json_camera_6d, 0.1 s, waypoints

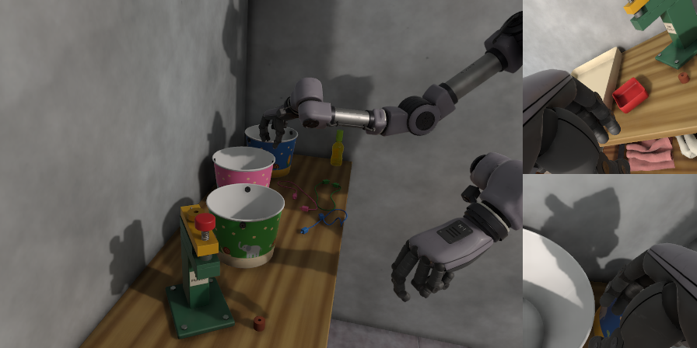R 28 -103 1307, -14 84 52, -60 -49 63, 32, tips 15 23 124, 23 70 125, 5 70 125, -11 40 66, -27 38 59. L 245 185 671, -19 91 37, 96 9 28, 26, tips 15 -27 124, 22 -68 125, 5 -67 125, -11 -40 66, -27 -38 59. Base. Camera 627, 4 -91 -41
{"right": {"position": [0.028, -0.103, 1.307], "rotation": [-0.790, 0.226, -0.570, -0.597, -0.493, 0.633], "gripper": 0.032, "thumb": [0.015, 0.023, 0.124], "index": [0.023, 0.070, 0.125], "middle": [0.005, 0.070, 0.125], "ring": [-0.011, 0.040, 0.066], "little": [-0.027, 0.038, 0.059]}, "left": {"position": [0.245, 0.185, 0.671], "rotation": [-0.216, -0.407, 0.888, 0.957, 0.093, 0.276], "gripper": 0.026, "thumb": [0.015, -0.027, 0.124], "index": [0.022, -0.068, 0.125], "middle": [0.005, -0.067, 0.125], "ring": [-0.011, -0.040, 0.066], "little": [-0.027, -0.038, 0.059]}, "base": [0.000, 0.000, 0.000]}

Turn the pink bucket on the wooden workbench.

{"right": {"position": [0.021, -0.067, 1.237], "rotation": [-0.646, 0.287, -0.708, -0.746, -0.437, 0.503], "gripper": 0.031, "thumb": [0.015, 0.023, 0.124], "index": [0.022, 0.070, 0.125], "middle": [0.005, 0.070, 0.125], "ring": [-0.012, 0.040, 0.065], "little": [-0.027, 0.038, 0.059]}, "left": {"position": [0.246, 0.186, 0.672], "rotation": [-0.228, -0.407, 0.884, 0.954, 0.088, 0.287], "gripper": 0.026, "thumb": [0.015, -0.027, 0.124], "index": [0.022, -0.069, 0.126], "middle": [0.005, -0.067, 0.125], "ring": [-0.012, -0.040, 0.065], "little": [-0.027, -0.037, 0.058]}, "base": [0.001, 0.000, 0.000]}
